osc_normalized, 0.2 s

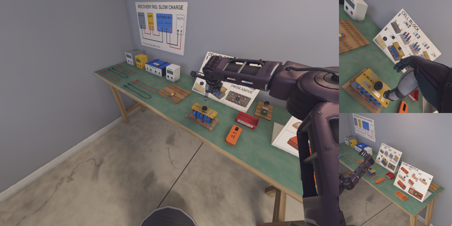R 645 -102 184, 0 0 -100, 91 -41 0, 60, tips 12 3 104, 20 75 105, 5 76 105, -8 34 56, -18 33 49. Base. Camera 132 13 526, 70 12 -70, 17 -99 0

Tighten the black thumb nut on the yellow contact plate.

[0.003, -0.001, 0.035, 0.000, 0.000, 0.000, -0.49, 0.000, 0.000, 0.000, 0.000, 0.000, 0.000, 0.000, 0.000, 0.000, 0.000, 0.000, 0.000, 0.000, 0.000, 0.000, 0.000, 0.000, 0.000]
